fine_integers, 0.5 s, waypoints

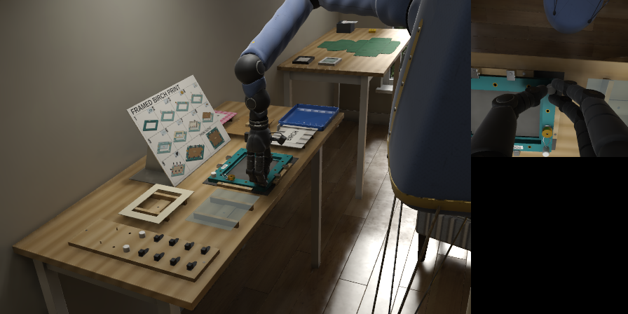R 544 -299 44, -1 0 -100, 20 98 0, 3, tips 0 -15 177, 15 12 178, -15 9 178. Base. Camera 228 1042 773, 26 -87 -43, -96 -26 -6
54372,-29944,4426,-3166,-31177,-10,274,0,-1469,17673,1517,1247,17818,-1517,863,17780,0,0,0

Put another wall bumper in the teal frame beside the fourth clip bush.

54330,-29917,4014,-3167,-31182,-17,0,0,-823,17440,1517,366,17445,-1517,847,17787,-2,-2,2
